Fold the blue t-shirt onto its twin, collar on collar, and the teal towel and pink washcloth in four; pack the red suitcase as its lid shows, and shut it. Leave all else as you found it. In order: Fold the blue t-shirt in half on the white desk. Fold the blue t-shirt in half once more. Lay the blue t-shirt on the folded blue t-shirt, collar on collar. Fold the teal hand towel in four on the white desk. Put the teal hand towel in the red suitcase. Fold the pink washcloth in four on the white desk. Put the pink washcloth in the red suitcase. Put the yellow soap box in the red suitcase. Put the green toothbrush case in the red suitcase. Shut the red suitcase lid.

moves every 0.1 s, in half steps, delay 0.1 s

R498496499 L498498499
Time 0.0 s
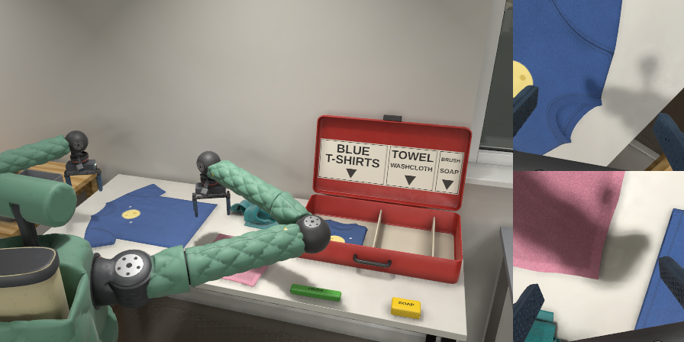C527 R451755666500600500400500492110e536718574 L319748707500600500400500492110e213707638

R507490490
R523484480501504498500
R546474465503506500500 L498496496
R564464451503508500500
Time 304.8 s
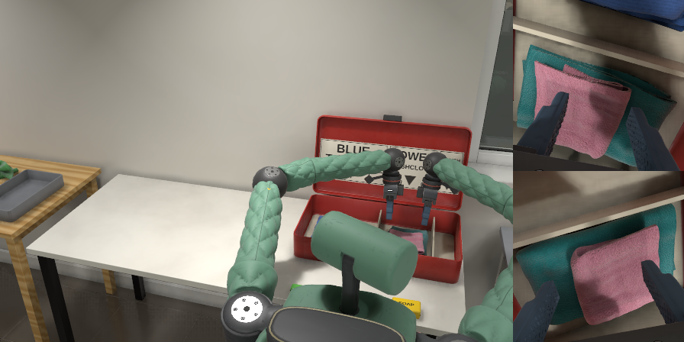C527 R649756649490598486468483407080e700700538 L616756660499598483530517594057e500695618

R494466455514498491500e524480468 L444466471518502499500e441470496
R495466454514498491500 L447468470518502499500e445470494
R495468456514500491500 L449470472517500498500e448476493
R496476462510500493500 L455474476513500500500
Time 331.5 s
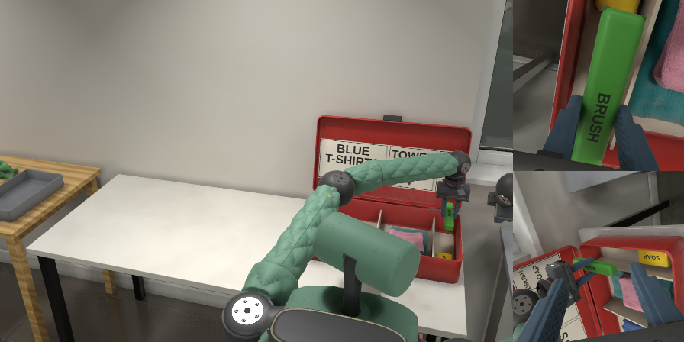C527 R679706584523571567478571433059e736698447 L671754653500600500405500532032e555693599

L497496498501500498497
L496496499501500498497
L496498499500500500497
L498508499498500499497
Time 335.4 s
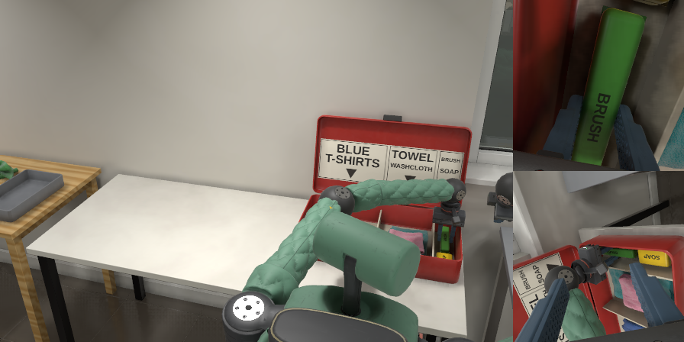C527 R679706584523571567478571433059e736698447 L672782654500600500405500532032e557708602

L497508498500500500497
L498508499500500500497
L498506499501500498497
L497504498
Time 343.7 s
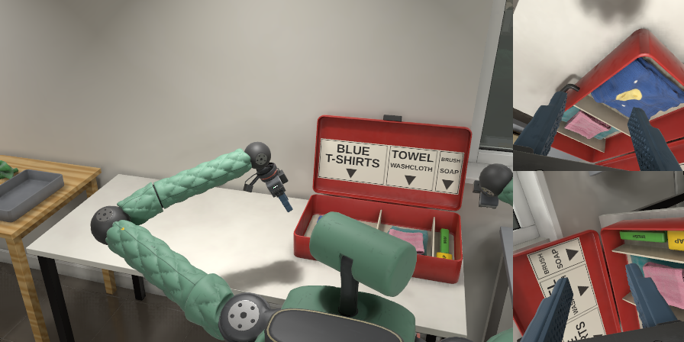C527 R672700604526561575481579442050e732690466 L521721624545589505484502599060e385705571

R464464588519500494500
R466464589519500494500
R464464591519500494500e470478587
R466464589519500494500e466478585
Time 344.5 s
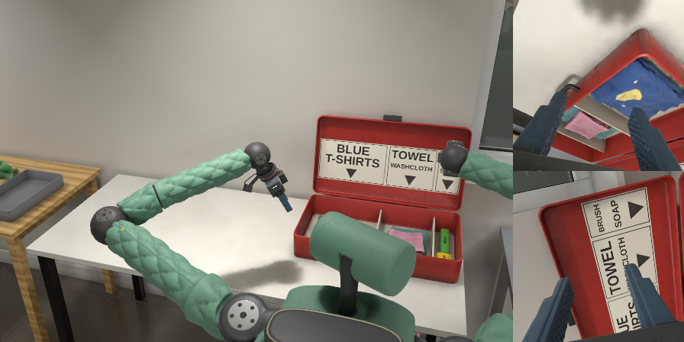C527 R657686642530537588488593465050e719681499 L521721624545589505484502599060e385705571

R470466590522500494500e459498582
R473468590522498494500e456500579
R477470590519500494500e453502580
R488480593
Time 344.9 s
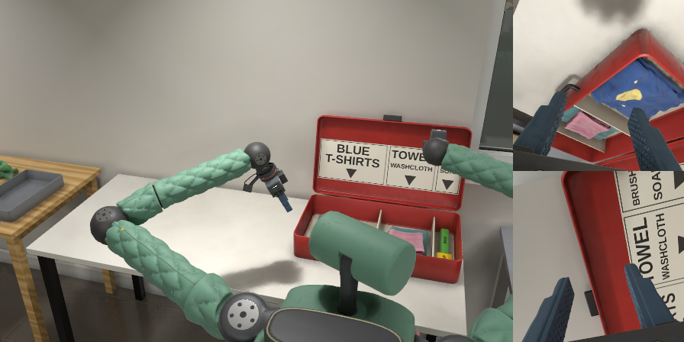C527 R651680662531523592493597478050e711680515 L521721624545589505484502599060e385705571

R499490594
R516504592e457516568
R526510589e460516560
R527510570
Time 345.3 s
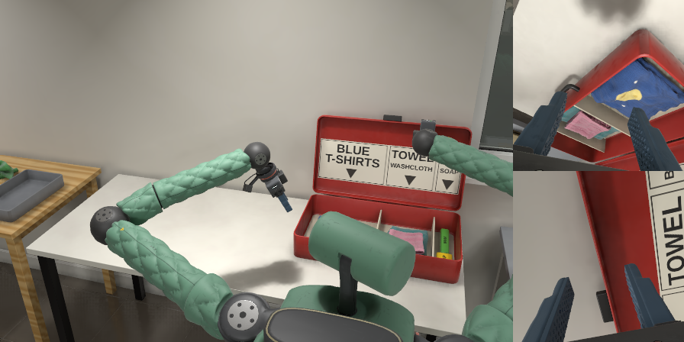C527 R651679682531520593494598481050e702681527 L521721624545589505484502599060e385704571

R520510550
R515504524
hold
hold
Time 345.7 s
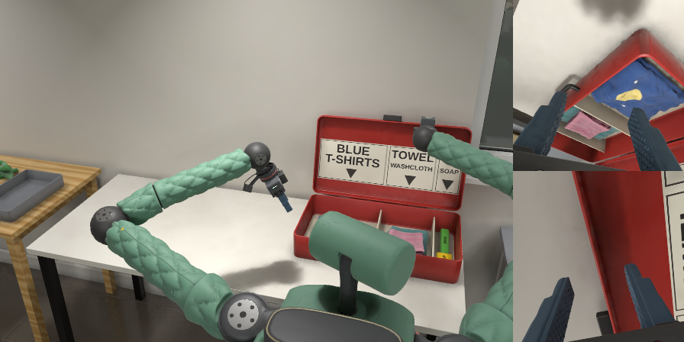C527 R654681692531520593494598481050e700683531 L521721624545589505484502599060e385704571

hold
R501498498
hold
R494498501500498500510
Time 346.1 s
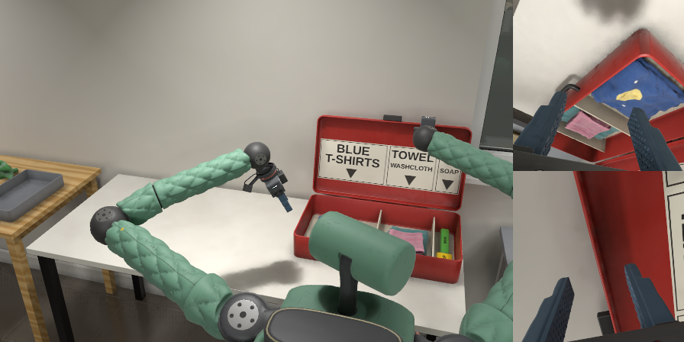C527 R654681692531520593494598481050e700683531 L521721624545589505484502599060e385704571

R482494504
R467494510
R450492517e459496542
R442492521e452496547
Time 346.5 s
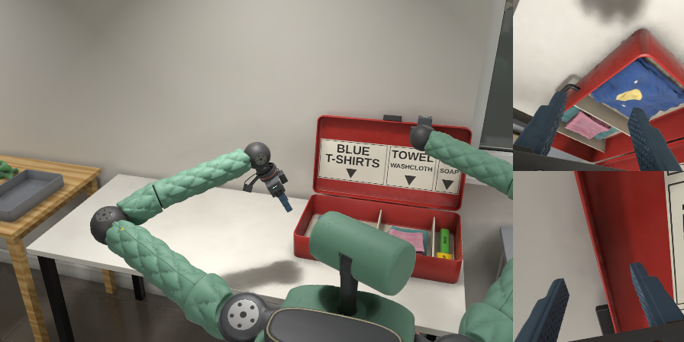C527 R649681694531520593494598481060e696682535 L521721624545589505484502599060e384704571

R436490522e448496549
R438492523e447500550
R440492523e447502548
R444494528e444504548
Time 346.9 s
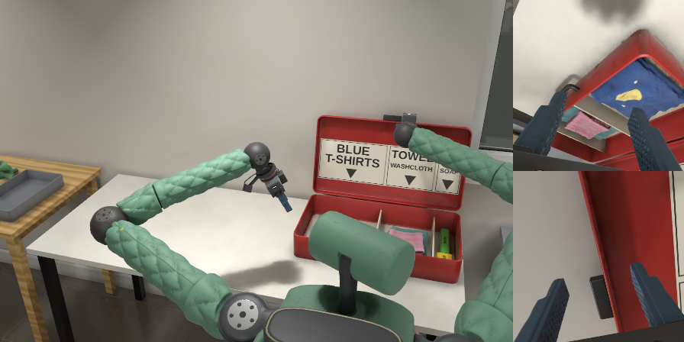C527 R636680700531520593494598481060e687680543 L521721624545589505484502599060e385704571

R454494535
R470496537
R492500534
R506500522
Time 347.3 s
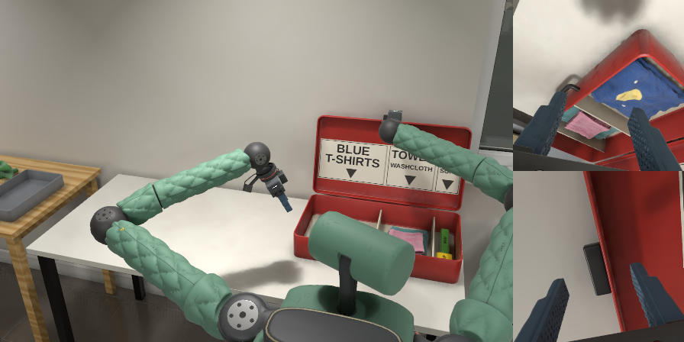C527 R627679708531520593494598481060e678680550 L521721624545589505484502599060e385704571

hold
R502494497
R501494496
hold
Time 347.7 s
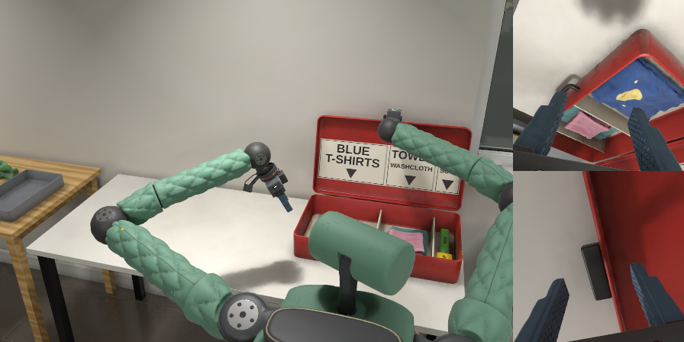C527 R628680710531520593494598481060e678681550 L521721624545589505484502599060e385704571

hold
hold
R505498496
hold
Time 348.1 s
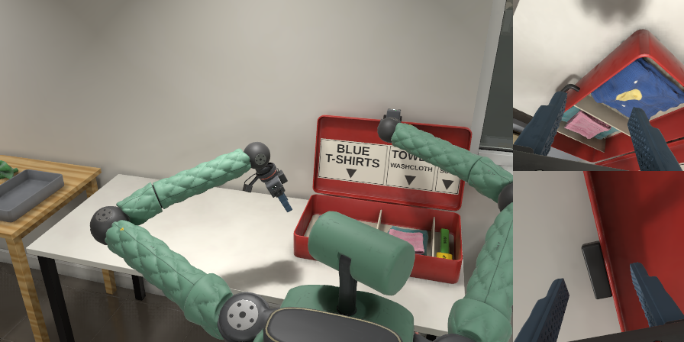C527 R628680710531520593494598481060e678681550 L521721624545589505484502599060e385704571

hold
hold
R502496497501500498497
hold
R503498500
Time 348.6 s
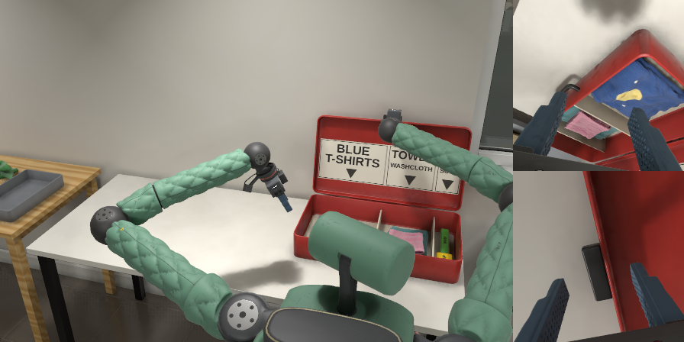C527 R629680710531519593495598481057e678681550 L521721624545589505484502599060e385704571

R502498504502500501497
R502498507
R503498510500500500496
R504498508
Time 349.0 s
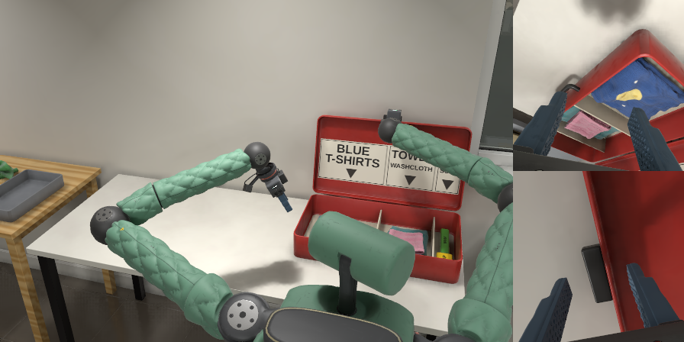C527 R629680711531519593494598482050e677682551 L521721624545589505484502599060e385704571

R504498508
R505498506
R504498508
R504498508
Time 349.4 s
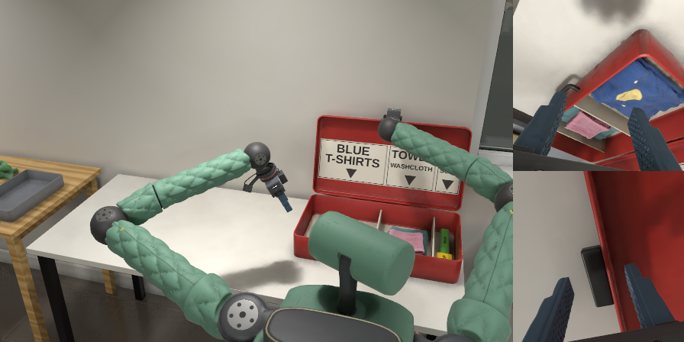C527 R629680714531519593494598482050e675682553 L521721624545589505484502599060e385704571

R502498507
R502498507500500500497e480508517
R502498507500500500497e478504516
R504498508502500501497
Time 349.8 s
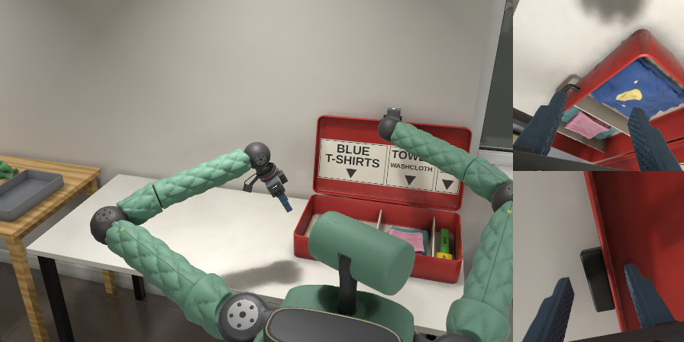C527 R630681716531519593494598482047e674682554 L521721624545589505484502599060e385704571

R504498508
R504498508
R505498506
R505500506
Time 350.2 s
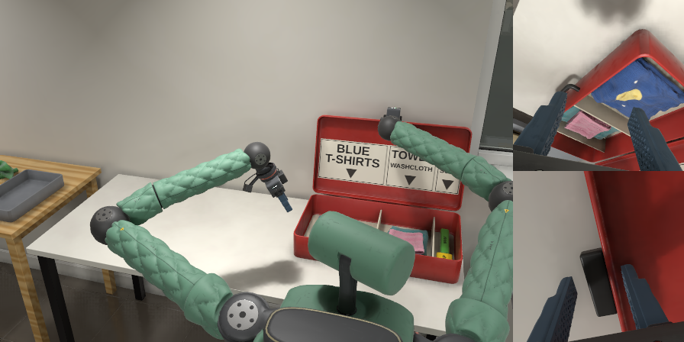C527 R630681719531519593494598482044e672683555 L521721624545589505484502599060e385704571

R505500506
R504500508
R505498506
R503498502
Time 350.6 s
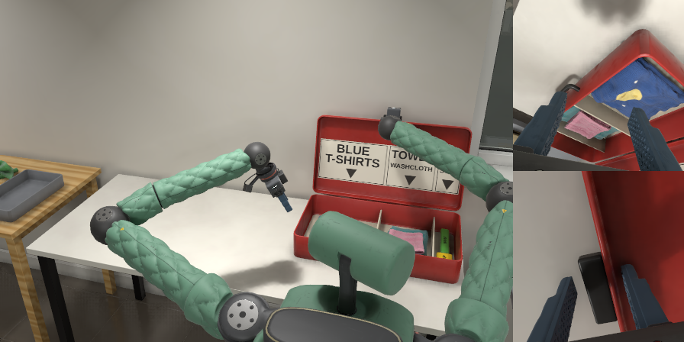C527 R631681721531519593494598482044e671684556 L521721624545589505484502599060e385704571

R503496500
hold
hold
hold
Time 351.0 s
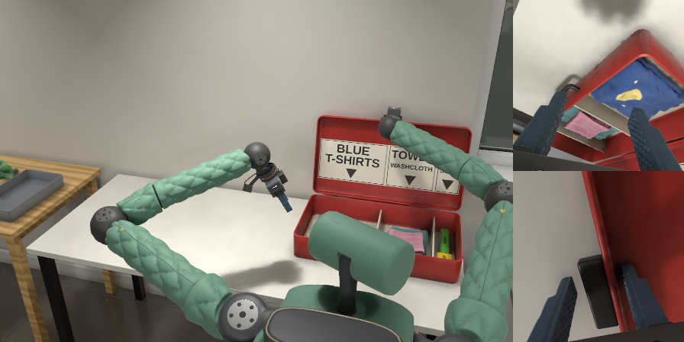C527 R631681721531519593494598482044e671684556 L521721624545589505484502599060e385704571

hold
hold
R501496496
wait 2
R501496496500500500495
R501498496
R501498496500500500495
hold
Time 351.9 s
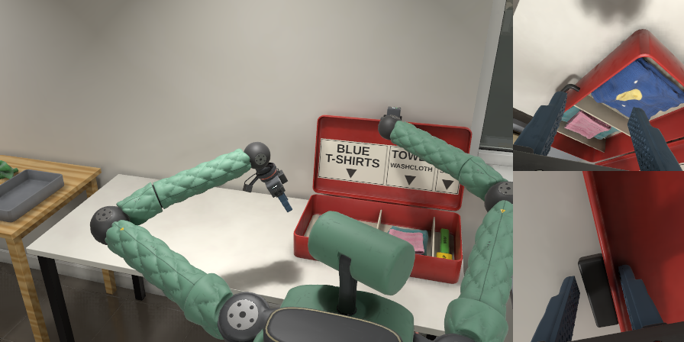C527 R631682721531519593494598482033e671684556 L521721624545589505484502599060e385704571

R502498497500500500495
hold
R501496496500500500495
hold
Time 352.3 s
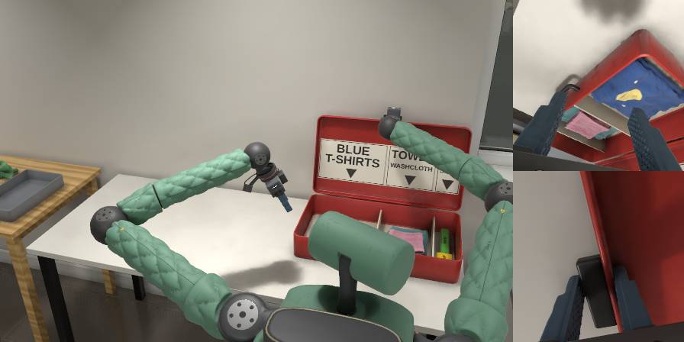C527 R631682721531519593494598482027e671684556 L521721624545589505484502599060e385704571

hold
hold
R501494496500500500495
R501492496
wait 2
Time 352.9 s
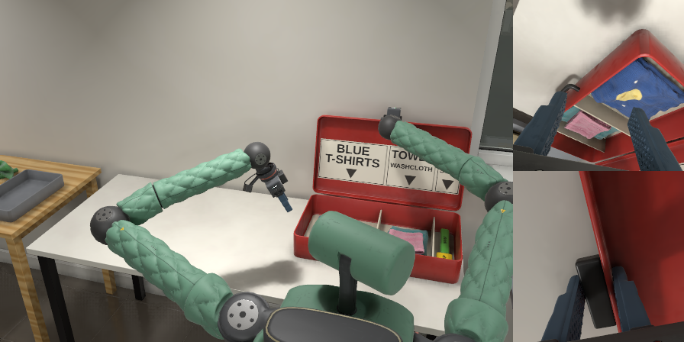C527 R631682721531520593494598481027e671684556 L521721624545589505484502599060e385704571

R499490492504500498500
R497490488507500498500
R496488482507500498500
R494486478510500497500
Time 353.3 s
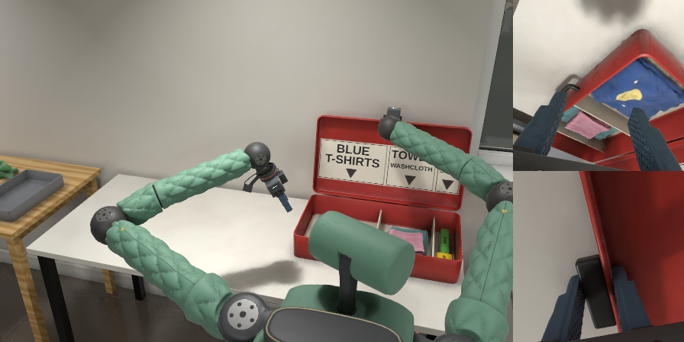C527 R631681719531518593494598483027e672684555 L521721624545589505484502599060e385704571

R492486477510500497500
R492486477510500497500
R492486477510500497500
R492486477510500497500e502506501
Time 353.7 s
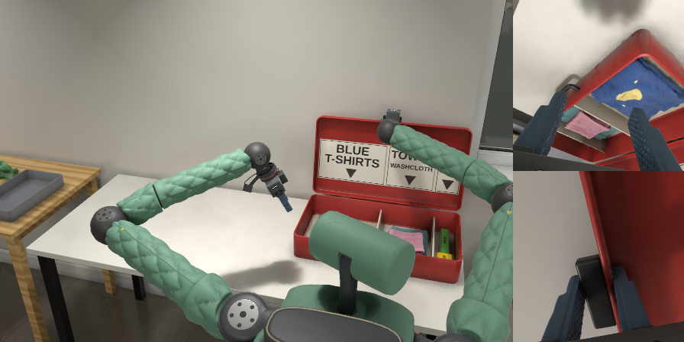C527 R629680715532513594496599488027e675684553 L521721624545589505484502599060e385704571

R494486475510500497500
R494486475510500497500
R494486475510500497500
R492488477510498497500
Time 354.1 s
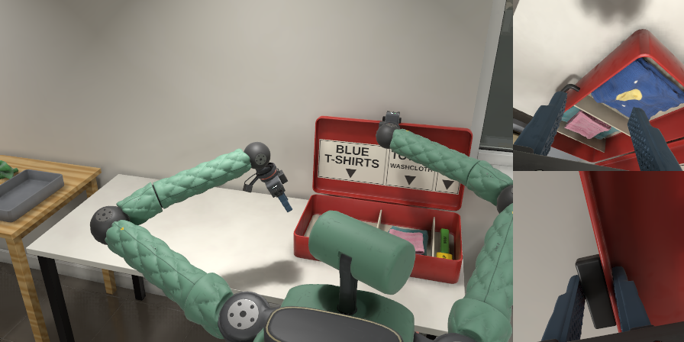C527 R628679711532507594498600493027e678683551 L521721624545589505484502599060e384704570

R492484477510498497500
R492486477510498497500
R494486475511500496500
R492486474511500496500
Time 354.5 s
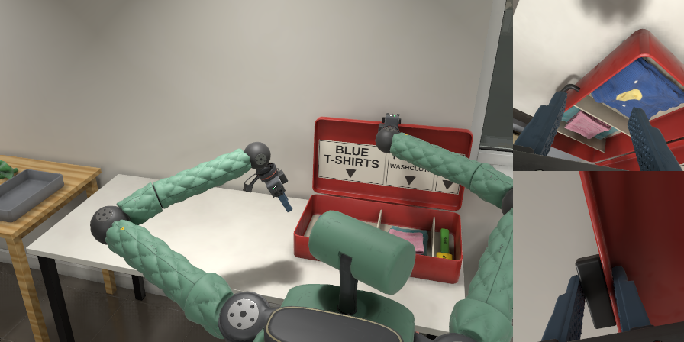C527 R627679707532502595499600498027e681684550 L521721624545589505484502599060e384704570

R494486475510500497500e500510503
R492486477510500497500e499506502
R492486477510498497500
R492486477510498497500
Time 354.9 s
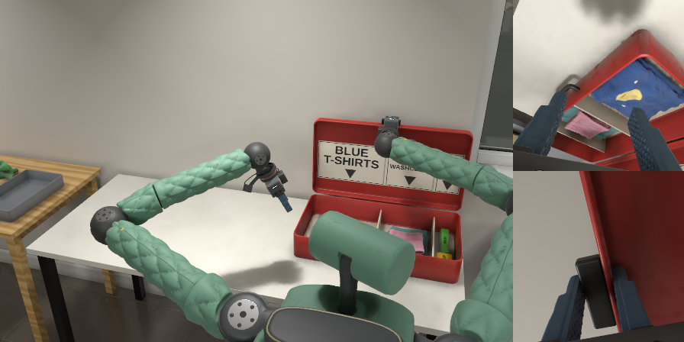C527 R625678703532497595501600503027e683684548 L521721624545589505484502599060e385704570

R494488478510500497500
R495488484
R497488490
R499488494504500498500
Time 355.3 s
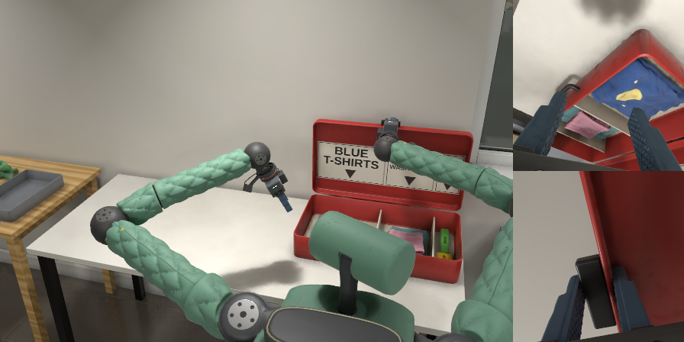C527 R624678700532494595502600506027e684685547 L521721624545589505484502599060e384704570

hold
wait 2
R499488492506498499500
R496490485508498496500
R494492478511498496500
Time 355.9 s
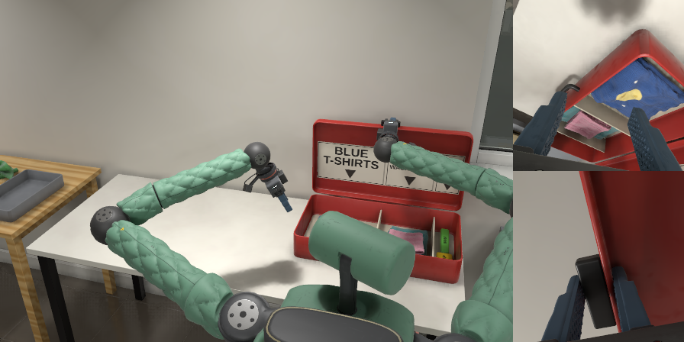C527 R624678699532492595503600508027e685686547 L521721624545589505484502599060e384704570

R490492473512498497500
R492494471512498497500
R490494470514498495500e506518502
R492496471512498497500e503514502
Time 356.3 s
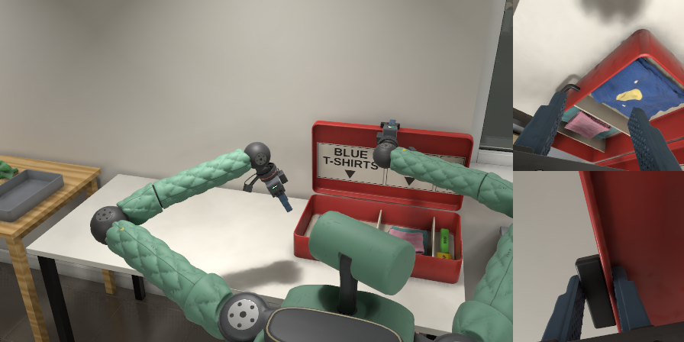C527 R622678694531485594505599514027e688687545 L521721624545589505484502599060e385704571

R490496470512500497500e502514504
R490496470511500496500e505520504
R490498470511500496500e504520505
R490498470511498496500e502516504
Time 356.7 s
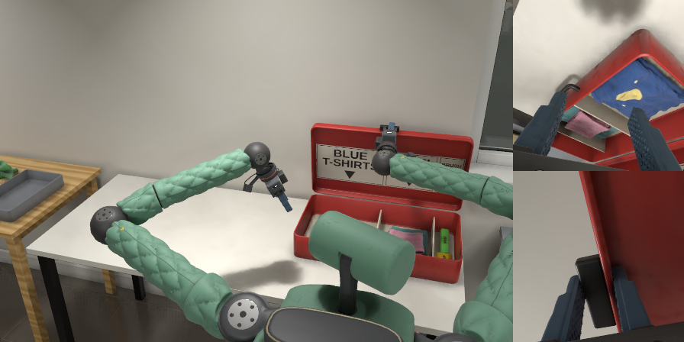C527 R620679688531478593507597521027e690689544 L521721624545589505484502599060e385704571

R490498470511498496500e502516504
R492500471511500496500e501518506
R492500471512500497500e501518506
R492502471512500497500e501518506
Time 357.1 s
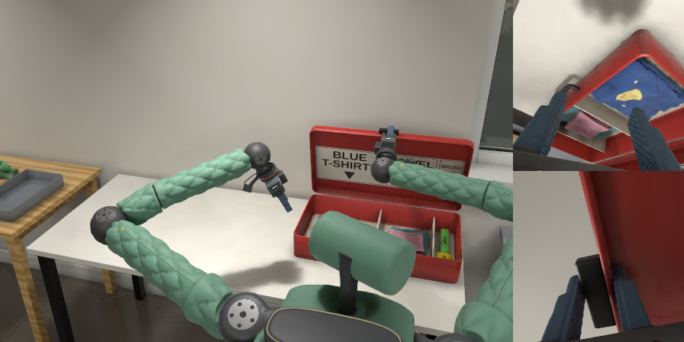C527 R618680682530471591509596528027e692690543 L521721624545589505484502599060e385704571

R490502470511500496500e501518506
R492502471511500496500e500518507
R490502473511498496500e501518506
R492504471511498496500e501518506
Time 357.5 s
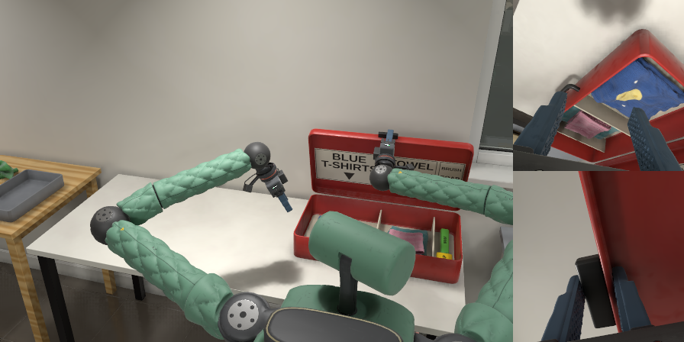C527 R617681677529464589511593534027e693692542 L521721624545589505484502599060e385704571

R492504471511500496500e501518506
R492506471511500496500e500518507
R490506473510500497500e500518507
R494504478508500496500e500520507
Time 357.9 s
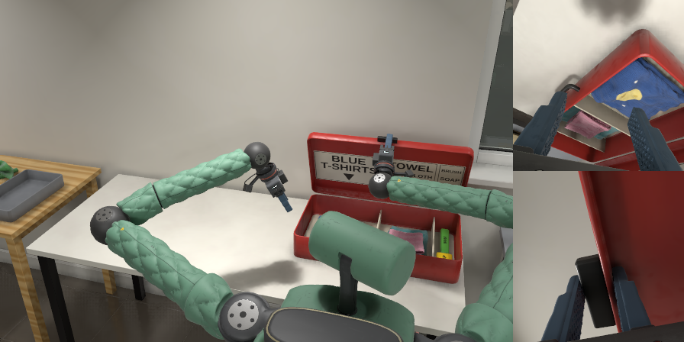C527 R615683672528458586513591540027e695694542 L521721624545589505484502599060e385704571

R495502484507500498500e496516509
R497500490e493510510
Re494508508
hold
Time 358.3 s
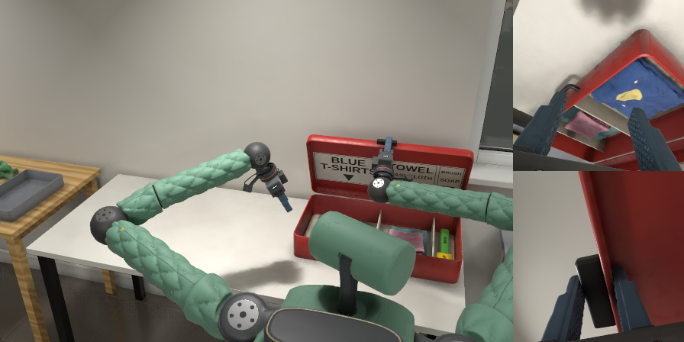C527 R614684670528455585514589542027e695695542 L521721624545589505484502599060e385704571

hold
hold
R501492498500500500500
hold
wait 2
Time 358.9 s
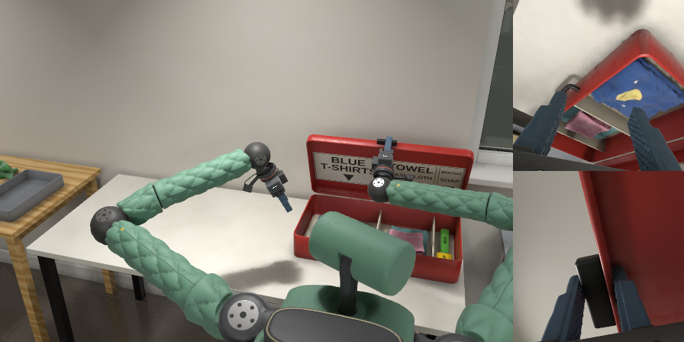C527 R614684670528456585514590542027e695695541 L521721624545589505484502599060e385705571

R502492497500500500500
hold
hold
hold
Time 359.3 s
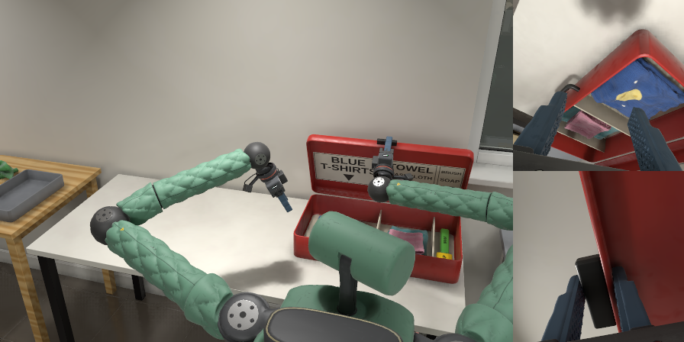C527 R614684670529457586513590541027e695695541 L521721624545589505484502599060e385705571

hold
R502492497500500500500
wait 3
R502496494503500500539
hold
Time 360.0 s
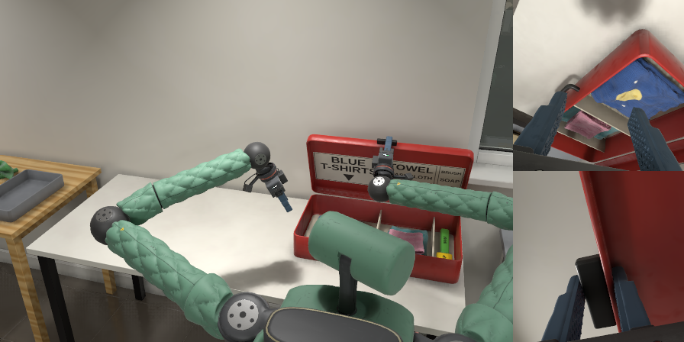C527 R614684670529458586513591540027e695695541 L521721624545589505484502599060e385704571

hold
hold
hold
hold
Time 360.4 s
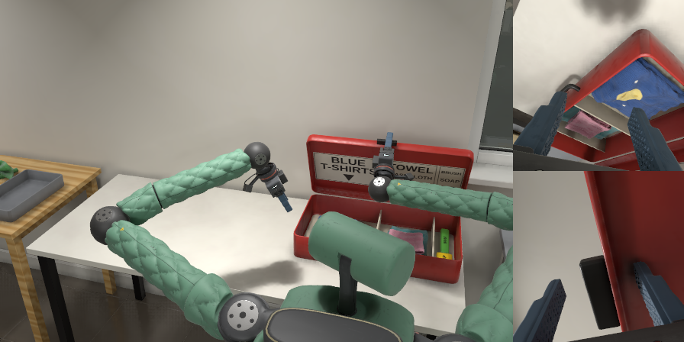C527 R615683670529457586513590541066e695695541 L521721624545589505484502599060e385704571

hold
hold
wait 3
R501498498
hold
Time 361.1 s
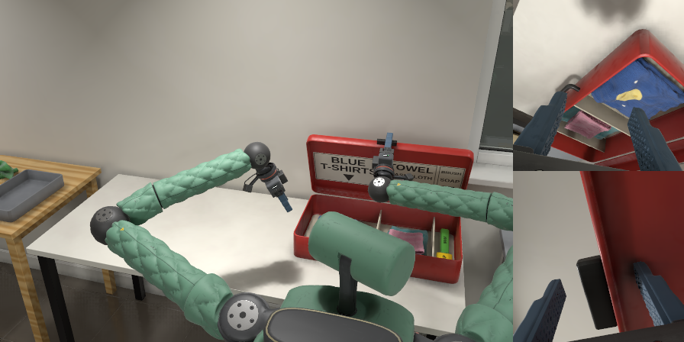C527 R614684670528457586513590541066e695695541 L521721624545589505484502599060e385704571

hold
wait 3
R501496496504500498500
hold
hold
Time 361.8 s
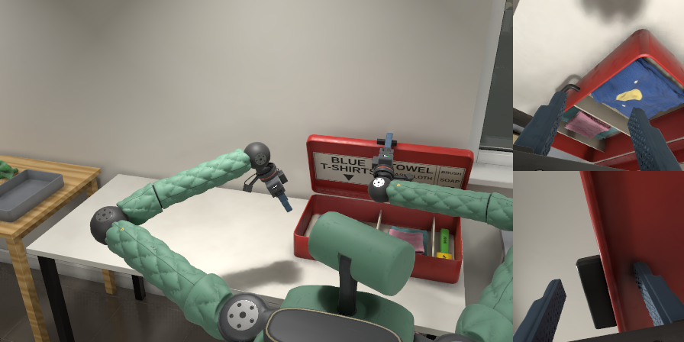C527 R614684670528455585514589542066e695695541 L521721624545589505484502599060e385704571

hold
R499500492497500500500
R495504486493500502500
R494504478489500504500
R492500474486500505500
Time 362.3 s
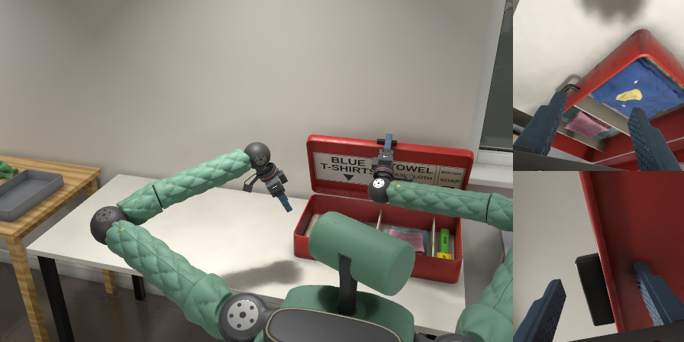C527 R614685668528458586513591540066e696695541 L521721624545589505484502599060e385704571

R494500475484500505500
R496502479484500505500e500490497
R498504483482500507500e500490497
R498504483484500505500e498492499
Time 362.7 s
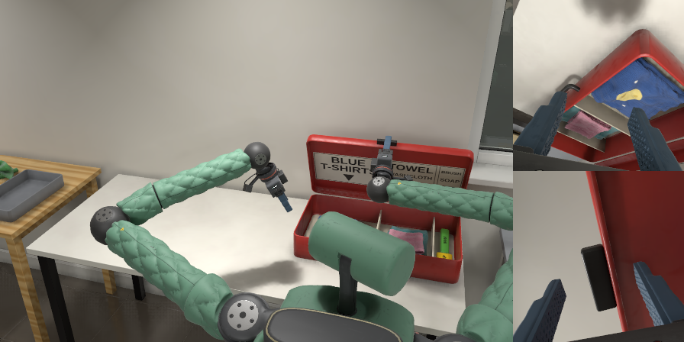C527 R612685664530469590510595529066e697692539 L521721624545589505484502599060e385704571

R498504483484500505500e498496499
R498504483484500505500e497496500
R496508482484500508500e500498500
R494514478482500507500
